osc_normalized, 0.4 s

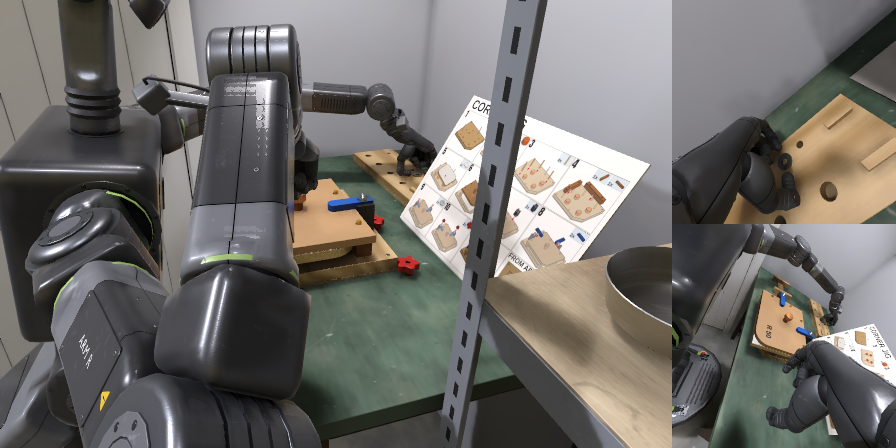R 242 -181 224, 0 0 -100, 34 94 0, 35, tips 15 12 124, 15 81 125, 6 43 75, -10 40 67, -21 39 59. L 703 341 22, 0 0 -100, -100 4 0, 20, tips 17 -22 106, 17 -71 107, 6 -44 74, -10 -40 66, -22 -39 60. Base. Camera 162 -696 492, 26 84 -47, 96 -29 1

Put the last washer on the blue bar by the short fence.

[0.000, 0.000, 0.000, 0.000, 0.000, 0.000, 0.28, 0.000, 0.000, 0.000, 0.000, 0.000, 0.000, 0.000, 0.000, 0.000, 0.000, 0.000, 0.000, 0.000, 0.000, 0.000, 0.000, 0.000, 0.000, 0.000, 0.000, 0.000, 0.77, 0.000, -0.016, 0.000, 0.005, 0.038, -0.002, 0.000, 0.000, 0.000, 0.000, 0.000, 0.000, 0.000, 0.000, 0.000, 0.000, 0.000, 0.000]
